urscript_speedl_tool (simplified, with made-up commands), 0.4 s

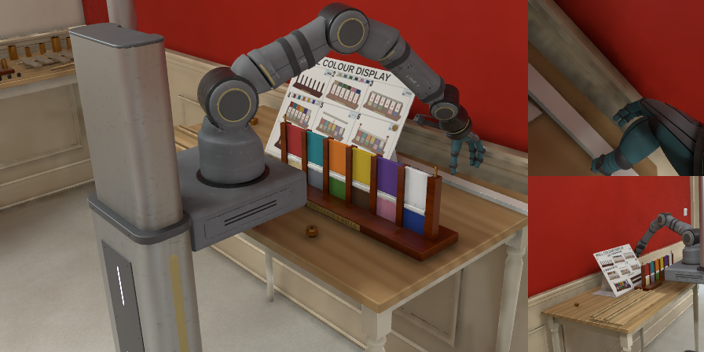R 456 627 1408, 0 100 0, 81 0 58, 63, tips 12 2 105, 18 77 106, 3 77 105. Base. Camera 1461, -2 41 91, 100 5 0

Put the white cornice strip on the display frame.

speedl(in_tool([0.031, -0.002, 0.033, 0.02, 0.00, -0.02]), a=5)
rq_move(73)
set_thumb([-0.001, 0.012, 0.001])
set_index([0.000, -0.008, -0.001])
set_middle([0.001, -0.005, 0.000])
set_base([0.000, 0.000, 0.000])
